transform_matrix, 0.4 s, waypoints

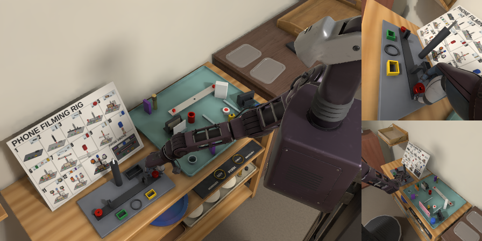R 511 -56 37, 0 1 -100, 93 38 0, 11, tips 9 22 105, 17 55 106, 6 37 59, -8 34 53, -18 34 47. Base. Camera 80 535 1184, 31 -57 -76, -88 -47 -1
matrix: -0.376 0.926 -0.004 0.511 0.926 0.376 0.010 -0.056 0.011 0.000 -1.000 0.037; gripper: 0.011; thumb: 0.009 0.022 0.105; index: 0.017 0.055 0.106; middle: 0.006 0.037 0.059; ring: -0.008 0.034 0.053; little: -0.018 0.034 0.047
base: 0.000 0.000 0.000

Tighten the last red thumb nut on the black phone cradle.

matrix: -0.374 0.927 0.003 0.510 0.928 0.374 0.001 -0.056 0.000 0.003 -1.000 0.038; gripper: 0.016; thumb: 0.014 0.018 0.104; index: 0.012 0.059 0.106; middle: 0.006 0.037 0.058
